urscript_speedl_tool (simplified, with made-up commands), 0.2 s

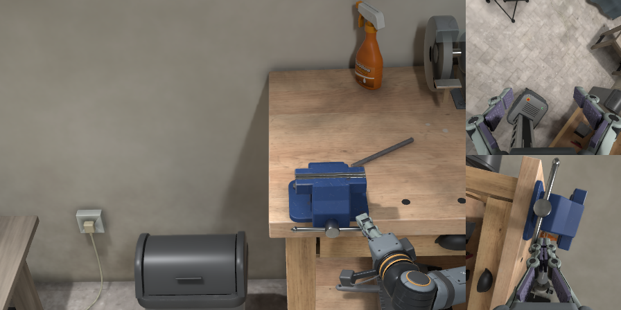R 197 996 1026, -22 16 96, -24 -97 10, 0. L 192 864 153, -35 94 2, -61 -25 76, 106. Camera 1061, -4 62 79, 100 7 0

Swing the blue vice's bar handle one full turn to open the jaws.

right: speedl(in_tool([0.023, -0.105, 0.019, -0.01, 0.03, 0.42]), a=5)
right: rq_move(255)
left: speedl(in_tool([0.001, -0.001, 0.001, 0.00, 0.00, 0.00]), a=5)
left: rq_move(0)
